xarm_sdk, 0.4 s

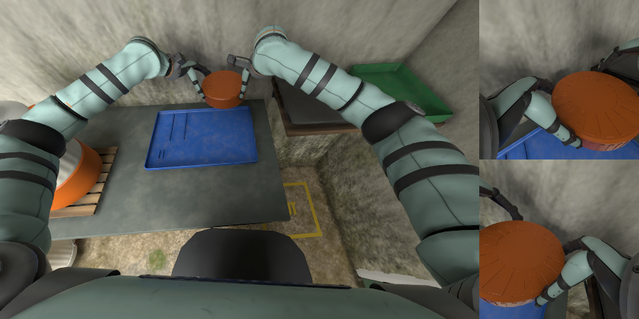R 624 17 992, 3 34 -94, 100 -7 1, 81, tips 11 -13 102, 18 91 103, 4 91 105. L 628 138 991, -3 -58 -81, -100 5 0, 81, tips 10 14 102, 18 -94 101, 3 -90 105. Base. Camera 139 4 1340, 50 3 -87, 4 -100 -1
right.set_servo_cartesian([623.6, 17.1, 992.4, 179.6, -19.9, 86.4])
right.set_gripper_position(850)
right.move_thumb(11.2, -13.3, 102.1)
right.move_index(17.9, 91.1, 103.4)
right.move_middle(3.5, 90.8, 105.0)
left.set_servo_cartesian([628.4, 137.6, 991.2, 179.9, -35.9, -93.0])
left.set_gripper_position(850)
left.move_thumb(9.5, 13.7, 101.6)
left.move_index(17.7, -93.8, 101.1)
left.move_middle(3.3, -90.3, 104.8)
base.move(0.0, 0.0, 0.0)

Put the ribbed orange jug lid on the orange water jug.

right.set_servo_cartesian([590.9, 23.5, 1056.1, 180.3, -19.9, 90.5])
right.set_gripper_position(803)
right.move_thumb(23.5, -5.8, 103.9)
right.move_index(24.4, 92.1, 102.0)
right.move_middle(3.6, 90.7, 105.0)
left.set_servo_cartesian([588.4, 131.4, 1054.8, 179.9, -36.2, -89.6])
left.set_gripper_position(790)
left.move_thumb(13.2, -15.0, 106.0)
left.move_index(17.5, -77.7, 105.5)
left.move_middle(3.3, -81.0, 105.8)
base.move(-0.1, 0.0, 0.0)
